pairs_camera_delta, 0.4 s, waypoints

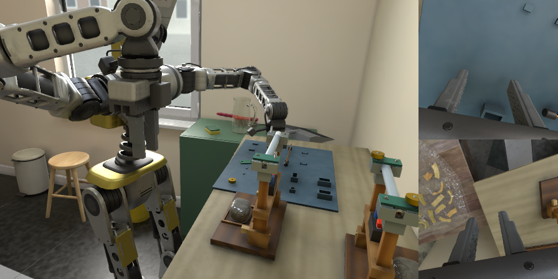R -110 13 514, -2 94 34, 38 -31 87, 29. L 229 98 1091, -2 94 34, 20 -33 92, 55. Base. Camera 532, 2 -94 -34

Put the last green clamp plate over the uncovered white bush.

R: position x=+1 y=-1 z=+1 rotation rx=-0.1 ry=+0.0 rz=+0.0 | L: position x=+0 y=+0 z=+2 rotation rx=+0.0 ry=-0.4 rz=-0.1 | base forward=-33 left=-3 turn_left=+11.1
